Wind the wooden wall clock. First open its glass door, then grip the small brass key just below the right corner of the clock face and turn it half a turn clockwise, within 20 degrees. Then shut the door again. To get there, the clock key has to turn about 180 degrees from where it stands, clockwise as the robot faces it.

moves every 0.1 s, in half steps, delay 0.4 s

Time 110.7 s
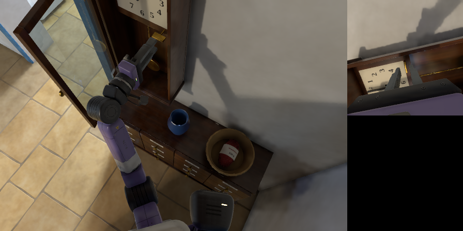C568 R485670377550500586500600500029e474735267

R431512416500494500500
R427514418500494500507
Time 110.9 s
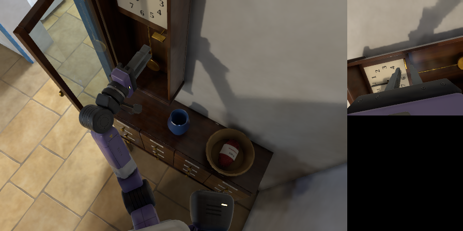C568 R479671370550500587500600500029e471738264

R426516420500492500500
R422518423500490500505
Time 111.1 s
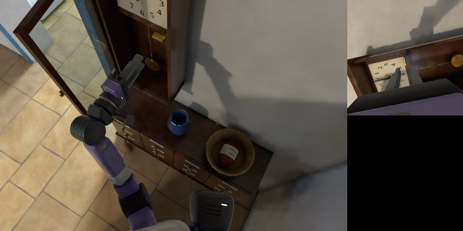C568 R473672361549500587500600500039e468742261

R418522429500488500500
R415524434500488500500
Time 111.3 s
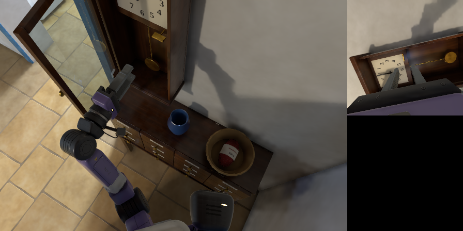C568 R465673352546500589500600500046e465745257

R411526441500490500500
R408528451500492500500
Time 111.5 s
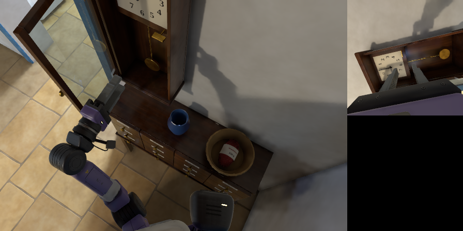C568 R457676344543500590500600500051e461749252

R402532467500492500500
R401534484500494500500
